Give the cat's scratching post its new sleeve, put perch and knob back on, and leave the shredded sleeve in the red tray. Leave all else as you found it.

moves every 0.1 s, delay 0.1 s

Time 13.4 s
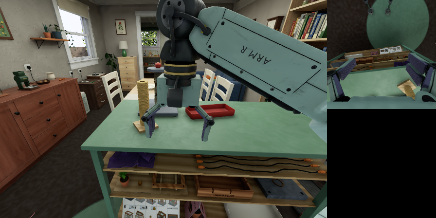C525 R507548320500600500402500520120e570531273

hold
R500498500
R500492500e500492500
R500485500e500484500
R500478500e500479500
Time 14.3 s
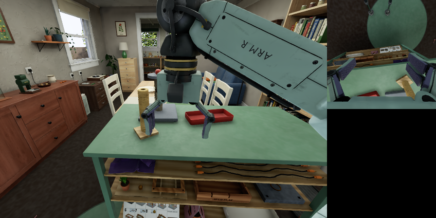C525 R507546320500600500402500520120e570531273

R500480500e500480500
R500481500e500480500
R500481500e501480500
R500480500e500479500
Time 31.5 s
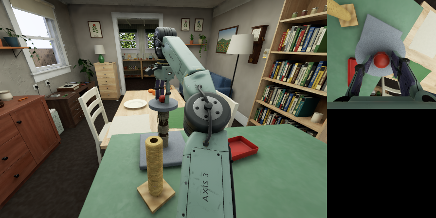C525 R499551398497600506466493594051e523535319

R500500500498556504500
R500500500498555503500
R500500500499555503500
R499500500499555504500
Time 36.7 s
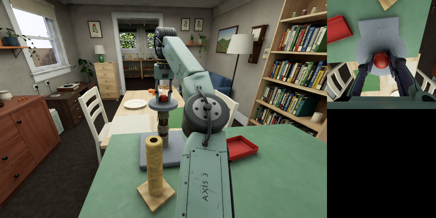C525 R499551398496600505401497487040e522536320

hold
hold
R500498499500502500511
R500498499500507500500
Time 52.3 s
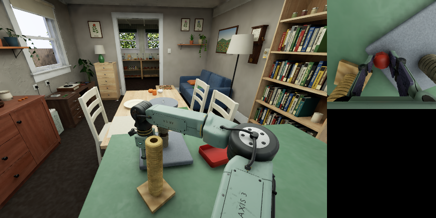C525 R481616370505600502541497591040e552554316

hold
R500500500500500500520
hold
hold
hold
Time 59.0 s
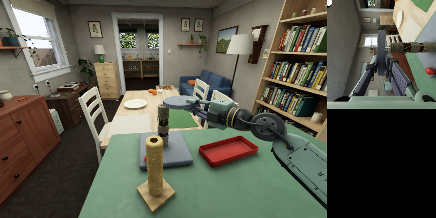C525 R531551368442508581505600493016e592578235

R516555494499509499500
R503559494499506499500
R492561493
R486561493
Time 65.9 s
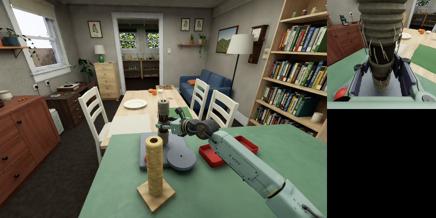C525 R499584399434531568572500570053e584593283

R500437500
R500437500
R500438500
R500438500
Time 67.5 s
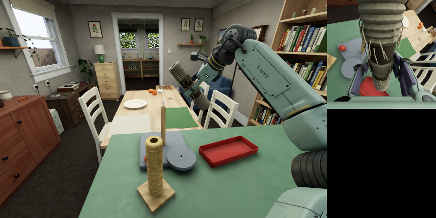C525 R531540393463577552539462584053e572546290

R542548497491488478500
R543550497490488479500
R541548498490489480500
R540548498491488480500
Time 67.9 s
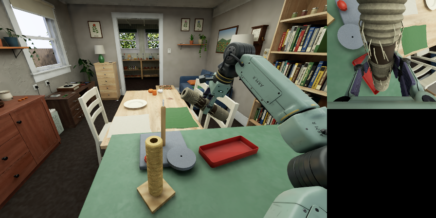C525 R552564391485593533508468594053e572549292

R539547498491488480500
R540548498490488480500
R541548498490488480500
R539546498491489481500
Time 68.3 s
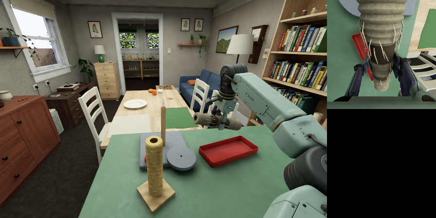C525 R569584390508598519483483597053e573553294

R539546499492489482500
R537544501493490484500
R528535504495494490500
R518525505498497495500
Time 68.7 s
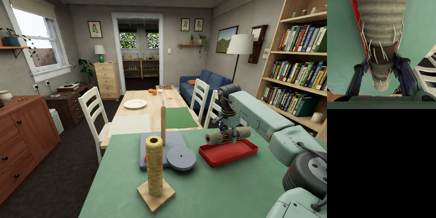C525 R583601390526596511468498595053e574557294

R509513503500499498500
hold
R500499500
R499498500500500500500
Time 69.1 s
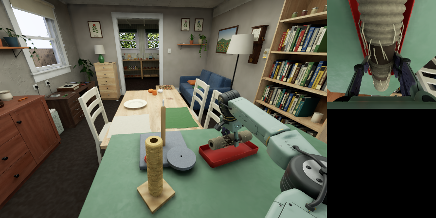C525 R587607392529595510466500594053e574560296

R500499500
R500499500
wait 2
R499510500
R499520500500500499500
R500526500
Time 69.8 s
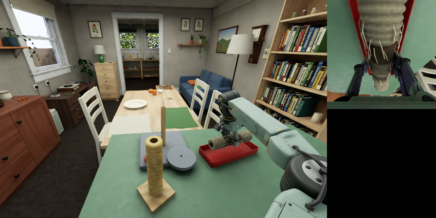C525 R587609392529595510466500594053e575562296

R500524499
R500519499
R500513500
R500508500
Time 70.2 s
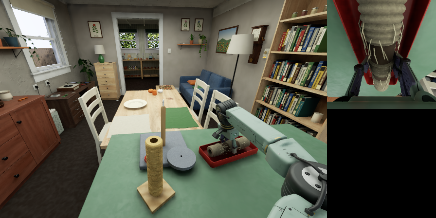C525 R587618391530595510467500594053e576565295

R500504500
hold
hold
hold
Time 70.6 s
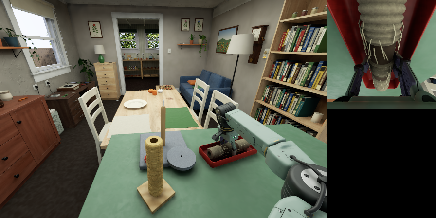C525 R587621391530595510466500594053e576566295

R500500500500500500513
hold
hold
hold
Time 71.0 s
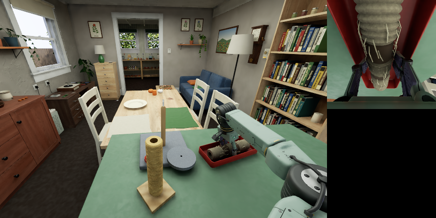C525 R587621392530595510466500594064e576566295

hold
hold
hold
hold
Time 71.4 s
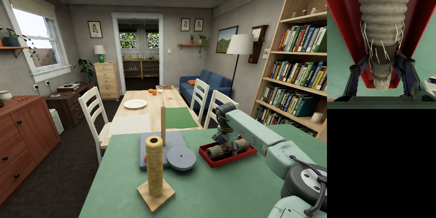C525 R587621392530595510466500594066e576566295

hold
R500487500
R499472500
R495457497500500502500
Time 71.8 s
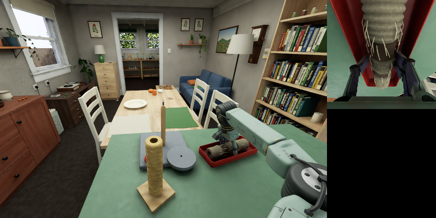C525 R587617391530595510466500594067e576566295

R489453493499501506505
R475463483497502513500
R459481473495502520510
R451491468494502524500
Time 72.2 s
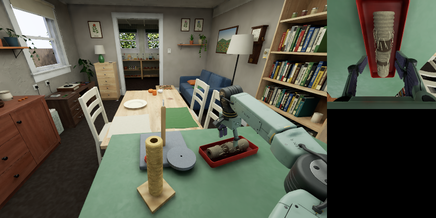C525 R579601387517598508468498595073e575558294

R449493466494503526507
R450493466494503526500e513509481
R450493466494503526506e512506481
R448491466493503527500
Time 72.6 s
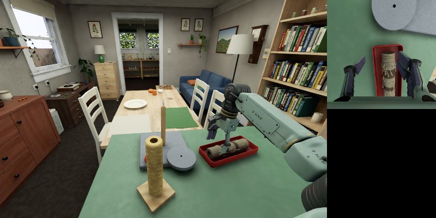C525 R557597372481598500473494596083e580561287

R450490468493502527504
R450489468493502528500
R449488467492502528500
R449486466492502528500
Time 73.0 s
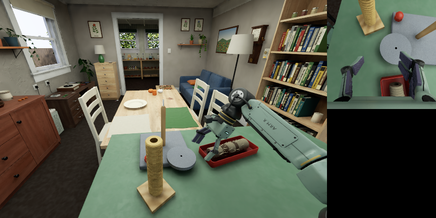C525 R533592357442581492479494598089e586571278

R451484467492502529503e509534484
R453483469492502528500
R457482472492501526500
R466485478493501522500
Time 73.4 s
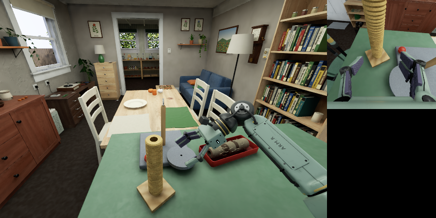C525 R514584344416553487483497598092e589584271

R476489484494501517500
R487494492
hold
hold
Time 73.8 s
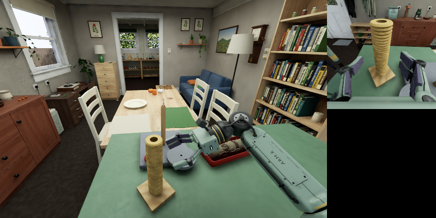C525 R507580340409539485484500599092e590591269

R500500500500500501500
hold
hold
R488506498
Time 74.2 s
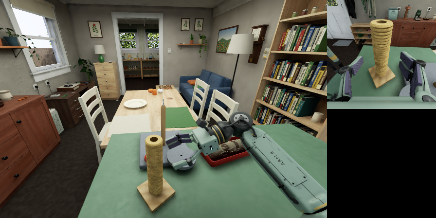C525 R507580340409538485484500599092e590591269

R476511496500500500486
R469514495
R469514495500500500481
R475511496
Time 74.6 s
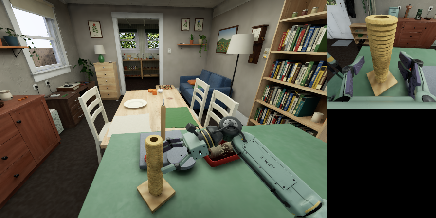C525 R497585338409538485484500599083e589594270

R484507497500500500491
R490504498e500499501
R494502499
hold
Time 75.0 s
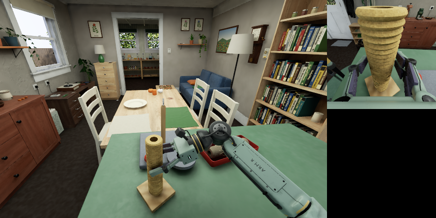C525 R490588337409538485484500599070e588594272

hold
R500501500500500500473
hold
R500500500
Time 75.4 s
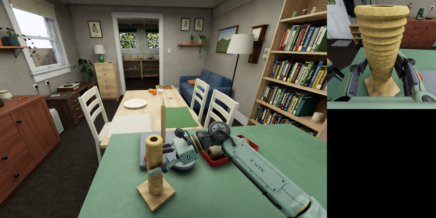C525 R490588337409538485484500599060e588595272

hold
hold
hold
hold
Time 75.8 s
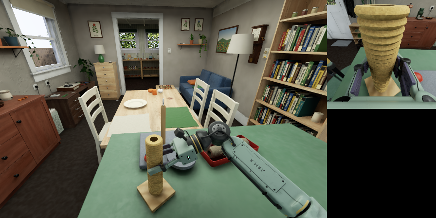C525 R490588337409538485484500599054e588595272

hold
hold
hold
R500485500
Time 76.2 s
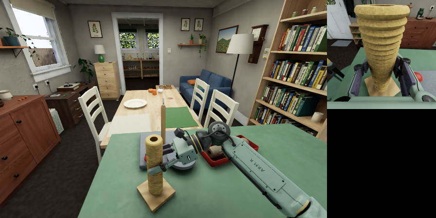C525 R490588337409538485484500599053e588595272

R500469501500501500500
R499453505500505500500
R498444511500510500500
R498442520500517499500e501455495
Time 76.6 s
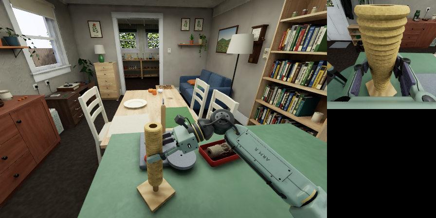C525 R489573338408539490489500599053e588588274

R498445528500522499500e500449489
R501447536500522500500e495451495
R504451539500517501500e491460504
R506452542501514501500e487462511
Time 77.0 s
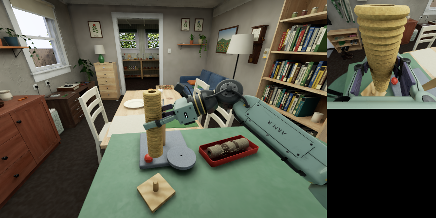C525 R489550351410541516517500598053e588568272

R507453542501512500500e484464515
R508453544501511500500e481467519
R509455545501510501500e478469520
R509455546501510501500e476477527
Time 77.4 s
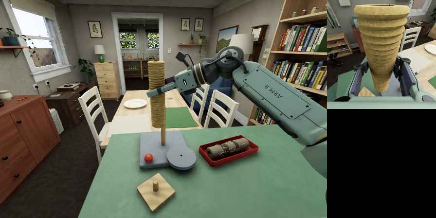C525 R492530369414540530533500594053e581552279

R508458545501510501500e475487535
R509464550501511501500e472491538
R509475551500510501500e471495535
R507494541500508501500e481502526
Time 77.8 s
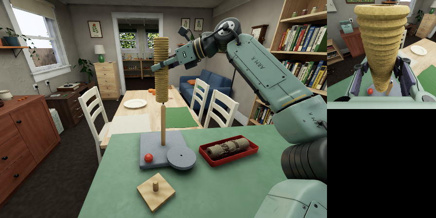C525 R496513389418539542546500589053e569544293

R504509528501506501500
R503511514
R501505504500501500500
hold
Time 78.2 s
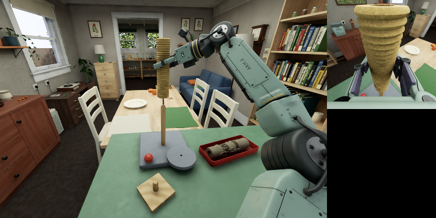C525 R497515399421538548552500586053e564546300

hold
R501511499
R501521499
R501526500500500500500
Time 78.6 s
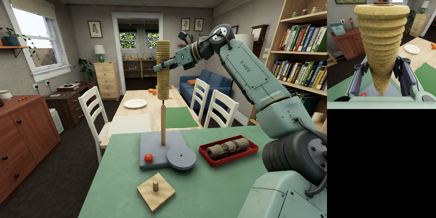C525 R497519399421538548552500585053e567549299

R500528500
R500532499
R500538499
R501546500
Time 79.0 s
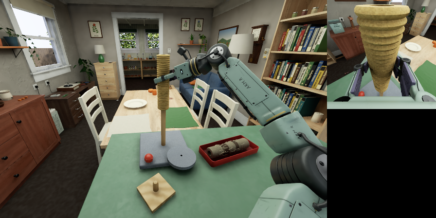C525 R497531399421538548552500585053e571554298

R501554500
R501558500
R500558500
R500557499
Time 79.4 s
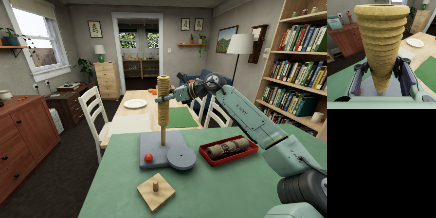C525 R497554399421538548552500585053e577568295

R500557499e508530493
R500549500e506523493
R500541499e504520495
R501529499
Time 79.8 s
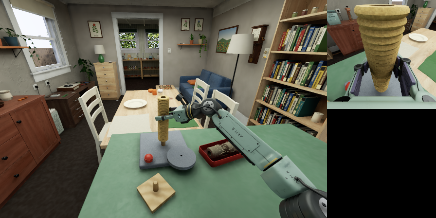C525 R497577399421538548552500585053e581581292

R500517499
R500510499
R501505500
R501502500
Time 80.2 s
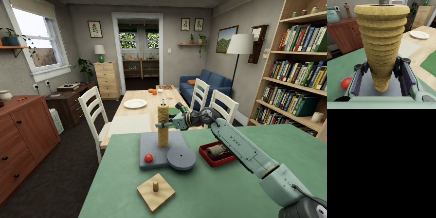C525 R497585399421538548552500585053e581587290

hold
hold
R500501500500500500531
hold
hold
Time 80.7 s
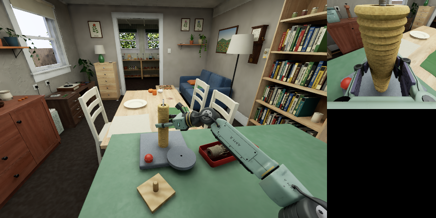C525 R497585399421538548552500585055e581587291

hold
hold
hold
hold
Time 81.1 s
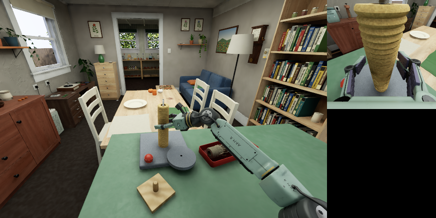C525 R497585399421538548552500585085e581587290

hold
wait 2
R511495493
R523490485499501500496
R533490474496504504500
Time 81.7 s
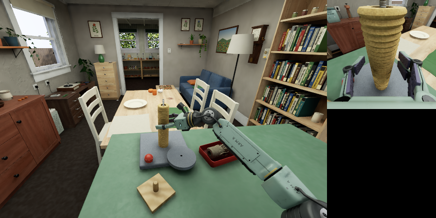C525 R501584397421538548552500585085e582587289

R535495464492508510488
R533507456487514517500
R528517452483518522486
R525522450482520524500
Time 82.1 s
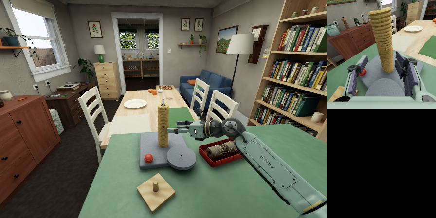C525 R514584381423532556563522574071e589590270

R525523451481520525488e504509420
R524525453480521528500e496506422
R522528458479521530492
R518530466480521533500
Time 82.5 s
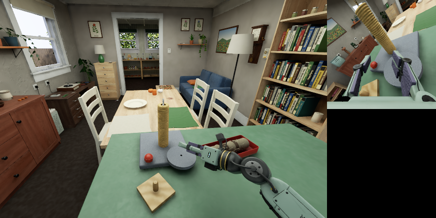C525 R525594361433521571564565541056e592595235

R515532474481520534497
R512533482482519534500
R508532489484518532500
R505527495488515526500
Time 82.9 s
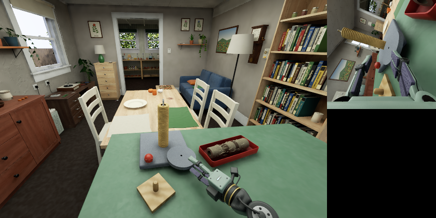C525 R531610350451511586523597500050e584598210

R503519498492510519500
R501510500495505510500
hold
hold
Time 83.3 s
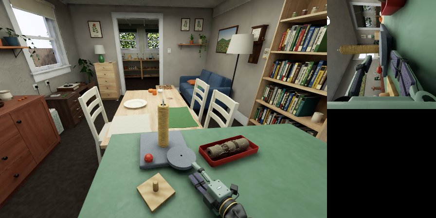C525 R532615350458510590504600491050e583600208

R500500500500500500500
hold
hold
hold
R496500509
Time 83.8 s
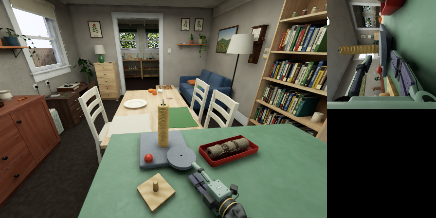C525 R532615350458510590504599491050e583599208

R492500517
R490500520
R491500519
R493500515
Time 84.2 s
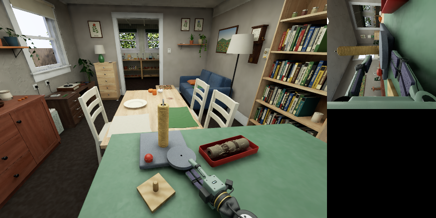C525 R529615355457510590504599491050e587597216

R495500511
R498500506
R498500503
R499500502
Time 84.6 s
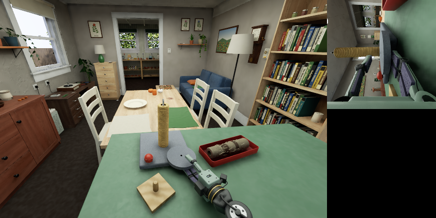C525 R527615360457510590504599491050e589595224

hold
hold
R500500500500500500460
R500500500500500500460
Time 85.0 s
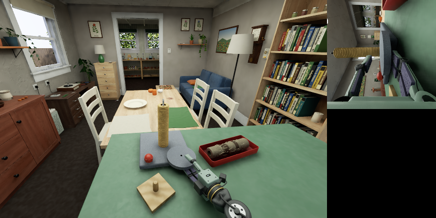C525 R527615361458510590504599491050e590595224

R500500500500500500460
R500500500500500500460
R500500500500500500460
hold
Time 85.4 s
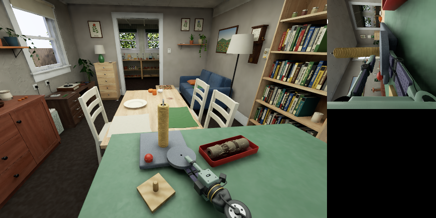C525 R527615361458510590504599491028e590595224

hold
hold
hold
hold
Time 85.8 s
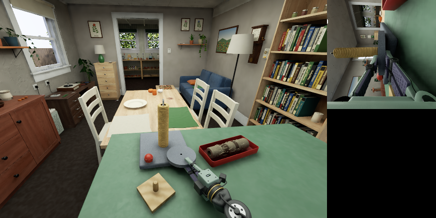C525 R527615361458510590504599491016e590595224

hold
hold
R500486500
R501471500
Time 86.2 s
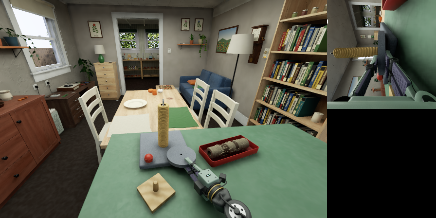C525 R527615361458510590504599491016e590595224

R504457502
R507448505501499500500
R508442507
R508441508502499501500
